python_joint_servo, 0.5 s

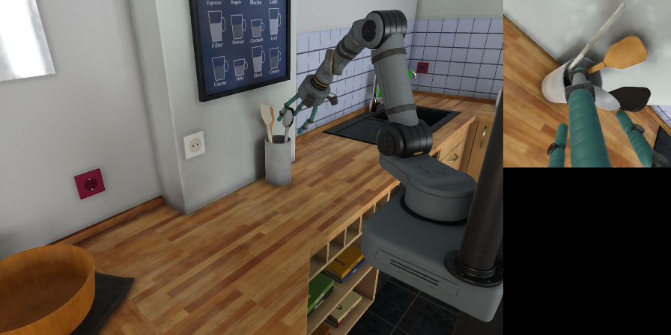R joints 35 -11 18 107 28 26 -146, 676 -238 286, 62 -4 -79, 79 -3 62, 89. Torso joints 873. Base. Camera -132 765 686, 65 -63 -42, -71 -71 -4
arm.servo_j([0.611, -0.193, 0.316, 1.865, 0.481, 0.450, -2.547])
arm.gripper.move(0.089)
torso.move(0.873)
base.move(0.000, 0.000, 0.000)

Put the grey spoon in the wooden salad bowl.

arm.servo_j([0.614, -0.205, 0.345, 1.855, 0.507, 0.426, -2.557])
arm.gripper.move(0.059)
